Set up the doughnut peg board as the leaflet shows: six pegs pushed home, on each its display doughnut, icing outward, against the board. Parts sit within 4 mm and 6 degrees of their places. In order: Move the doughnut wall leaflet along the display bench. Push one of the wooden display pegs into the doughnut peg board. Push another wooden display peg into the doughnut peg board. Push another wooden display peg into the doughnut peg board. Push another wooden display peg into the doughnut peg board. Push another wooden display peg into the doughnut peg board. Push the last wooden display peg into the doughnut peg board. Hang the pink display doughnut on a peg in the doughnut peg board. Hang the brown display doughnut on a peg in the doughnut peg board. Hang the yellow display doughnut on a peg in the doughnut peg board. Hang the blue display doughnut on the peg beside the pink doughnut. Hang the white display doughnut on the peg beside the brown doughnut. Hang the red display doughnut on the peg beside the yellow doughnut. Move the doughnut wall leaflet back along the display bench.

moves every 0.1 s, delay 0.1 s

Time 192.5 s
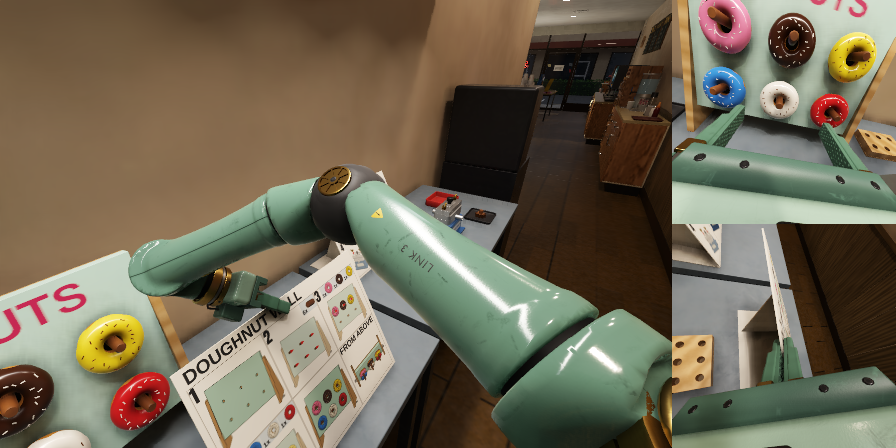C526 R479601365571561535569450448003e505537334 L422619300421525556558501581104e411602221 E457526

hold
R500499499500500500540
R500498499499500500540
R500498499499500500535
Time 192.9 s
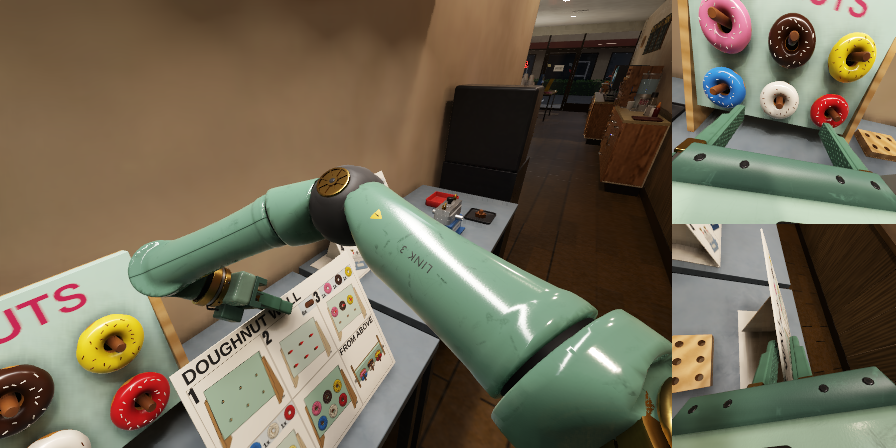C526 R479601365571561535569450448032e505537334 L422619300421525556558501581104e411602221 E457526

R498498499
R492493496
R485486492
R480481489
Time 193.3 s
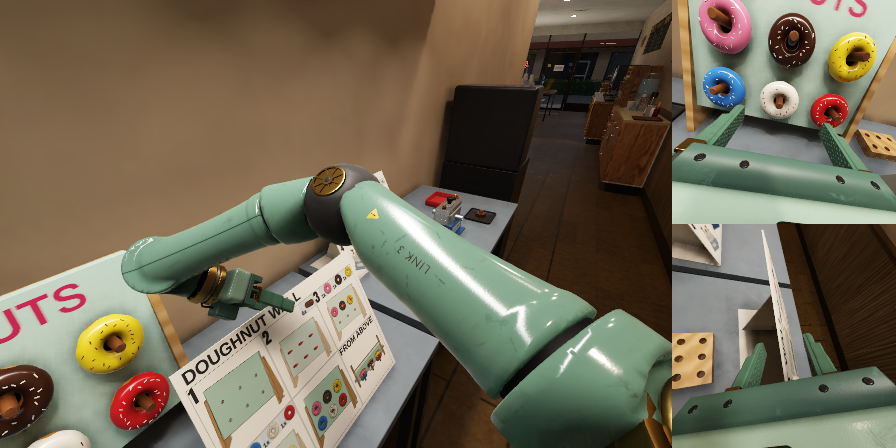C526 R477599364571562535569449448052e504536333 L421619300421525556558501581104e411602221 E457526

R480480489
R487481493501500501500
R498482499501500502500
R512480506502499503500
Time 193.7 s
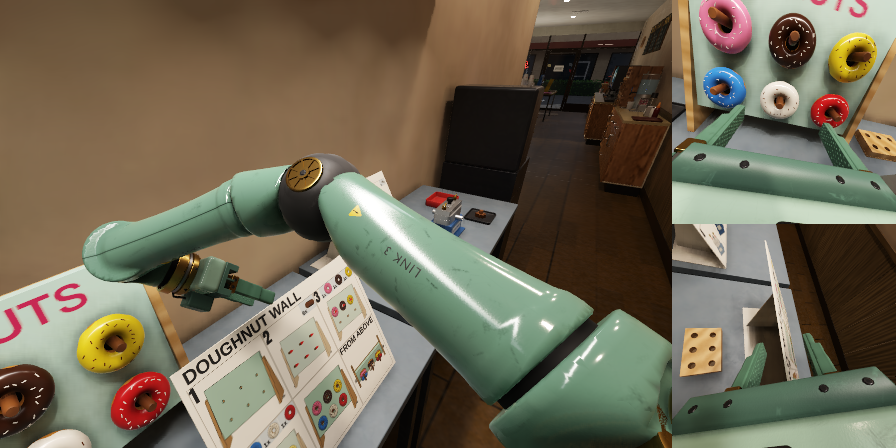C526 R470591361570562535570451448052e498532328 L422620300421525556558501581104e411602221 E457526

R525480510502499504500
R537481510501501504500
R544484507
R546489502500502499500
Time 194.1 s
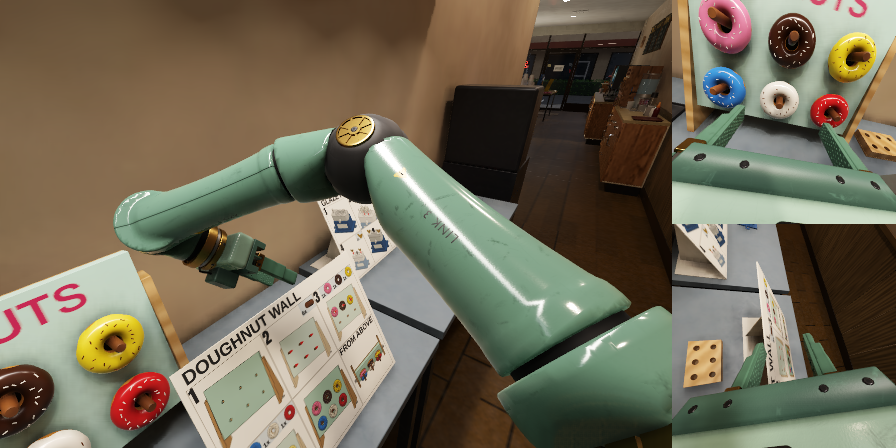C526 R484582365567565536572456447052e515521335 L421619300421525556558501581104e411602221 E457526

R544495497499501497500e535489509
R539503493498501496500e530496508
R535509490498500496500e524498506
R527511489499500496500e516502505
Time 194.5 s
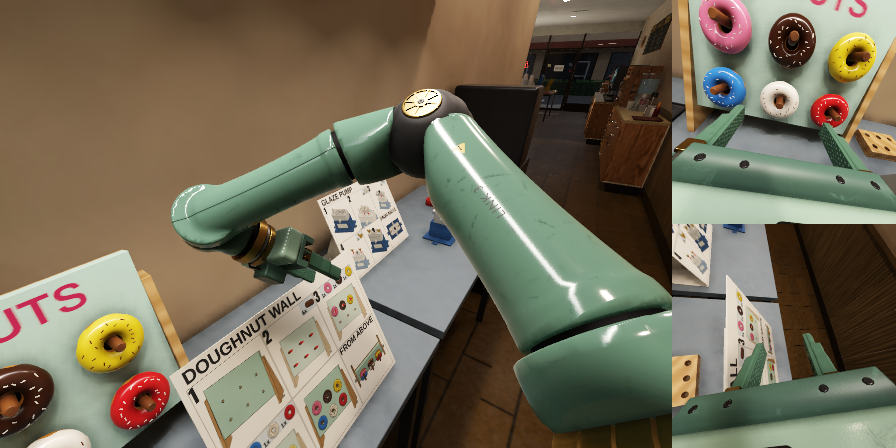C526 R499582363569563535570452448052e526518338 L422619300421525556558501581104e411602221 E457526

R519510490e509502503
R510507494e505502502
hold
hold
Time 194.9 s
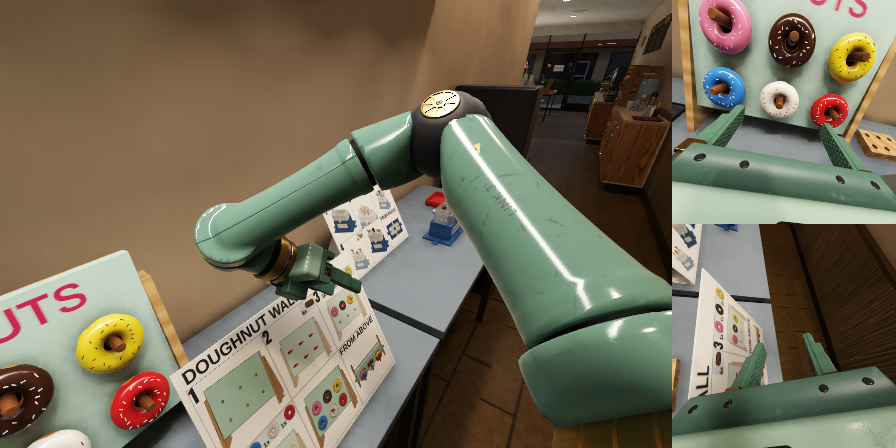C526 R506586360571562535569450448052e531518339 L422619300421525556558501581104e411602221 E457526

hold
hold
hold
hold
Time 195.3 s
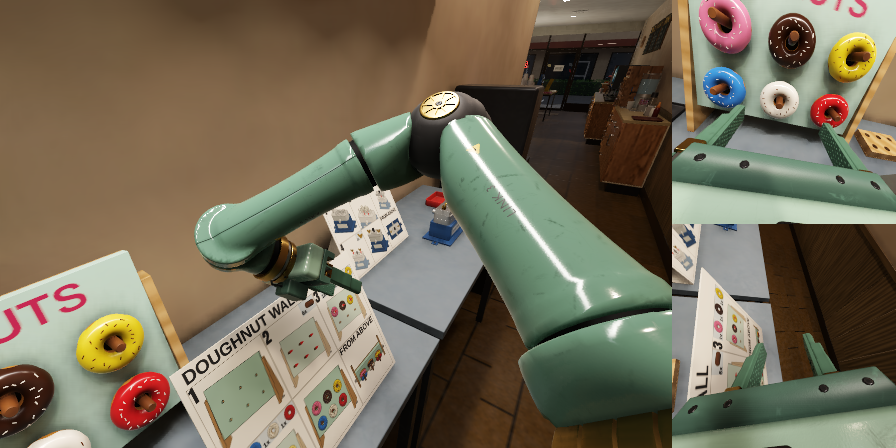C526 R506586360571562535569450448052e531518339 L422619300421525556558501581104e411602221 E457526

hold
hold
hold
hold
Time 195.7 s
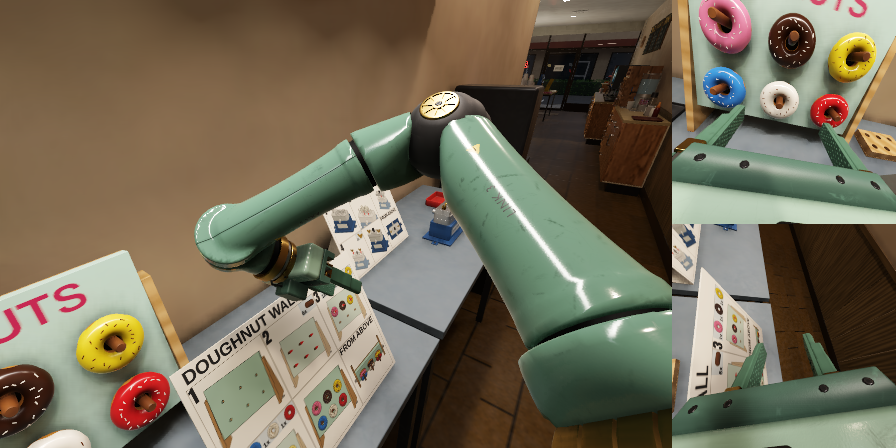C526 R506586360571562535569450448052e531519339 L422619300421525556558501581104e411602221 E457526

done
